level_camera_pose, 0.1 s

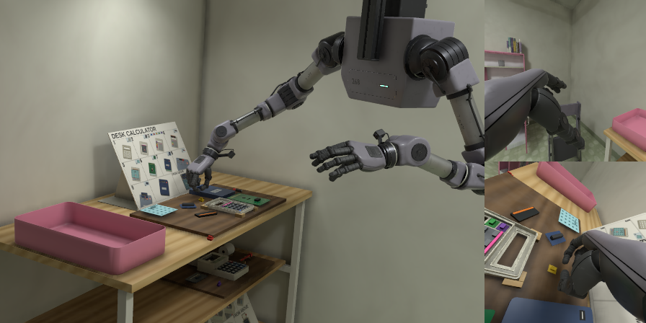R -122 603 2174, 0 100 0, -70 0 -72, 3, tips 15 33 109, 22 59 110, 5 43 74, -11 40 66, -27 38 59. L 221 308 1393, -80 59 14, 50 52 69, 96, tips 15 12 123, 26 -105 124, 5 -106 125, -16 -106 122, -40 -102 103. Base. Camera 1433, 1 21 98, 100 -7 0
R470651793500600500430500428003t500500500i500500500m500500500r500500500l500500500 L555577598420559514550552569096t500500500i500500500m500500500r500500500l500500500 B500500500

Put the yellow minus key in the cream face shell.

R471654792500600500430500428003m500500499
